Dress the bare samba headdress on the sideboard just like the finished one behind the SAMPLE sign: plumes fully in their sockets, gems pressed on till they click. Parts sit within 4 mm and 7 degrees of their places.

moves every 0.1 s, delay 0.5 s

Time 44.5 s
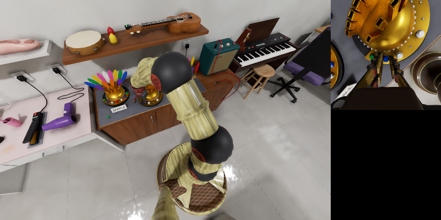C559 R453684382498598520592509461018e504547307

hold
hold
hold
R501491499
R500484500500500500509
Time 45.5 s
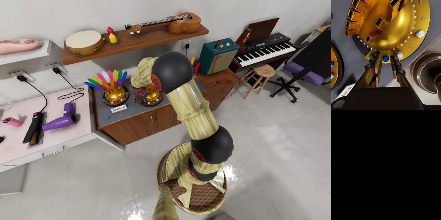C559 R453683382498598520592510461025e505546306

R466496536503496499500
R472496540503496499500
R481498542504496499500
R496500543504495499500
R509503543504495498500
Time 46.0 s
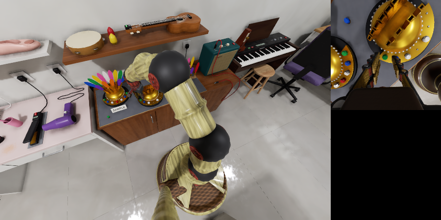C559 R445674389498598521593509464034e501547308

R521504544504496498500
R529507542504496498500
R533508541504496498500
R535509539504496498500
R535509539504496498500
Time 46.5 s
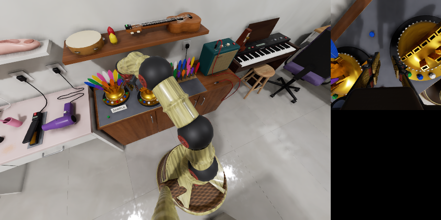C559 R433674413500597526596507472034e493561323

R536509539504496498500
R535507540503496498500
R534504539502497497500
R530501535502497497500
R525500529502497498500
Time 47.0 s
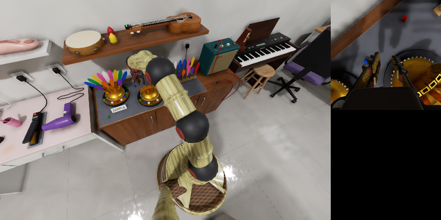C559 R446679433502595531598505479034e496567332

R519499521501498499500
R513499513501499499500
R506500506
hold
hold
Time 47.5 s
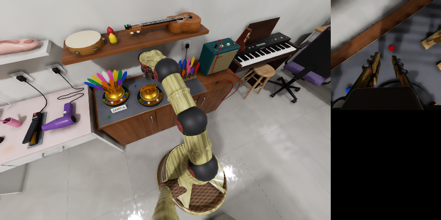C559 R463683454504594534599501485034e502576343

hold
R502498499
hold
R501501499
R500505499
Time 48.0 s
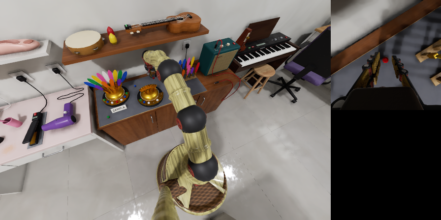C559 R468684461505594535599500488034e504580346

R500509499
R500509499500500501500
R501507499
hold
hold
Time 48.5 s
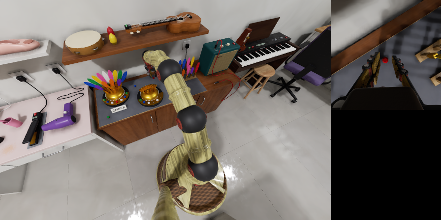C559 R468684461505593535599500487034e504580346

R501498499500500500466
hold
hold
hold
hold
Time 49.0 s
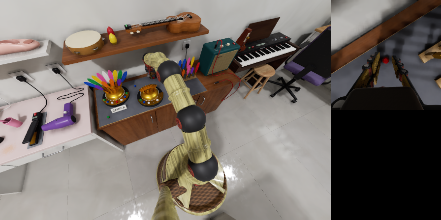C559 R468688461504593535599500487034e504582347

hold
hold
hold
hold
hold
hold
